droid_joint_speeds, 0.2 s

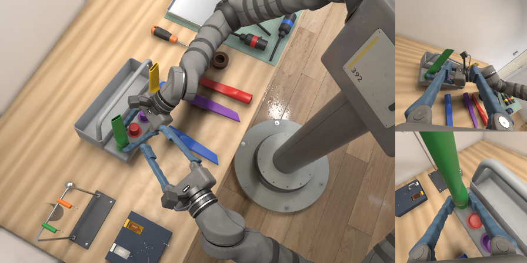R joints 30 34 -34 109 39 -78 -123, 673 -217 918, 81 10 -58, 12 -99 0, 34. L joints 59 24 -57 91 -86 46 -32, 592 -123 1094, 15 -97 -19, -90 -21 38, 46. Camera 600 83 1775, -14 -26 -96, -89 45 1

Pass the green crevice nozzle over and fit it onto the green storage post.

[0.10, -0.08, 0.03, -0.09, 0.24, -0.27, -0.03, 1.00, 0.00, 0.00, 0.00, 0.00, 0.00, 0.00, 0.00, 0.63]
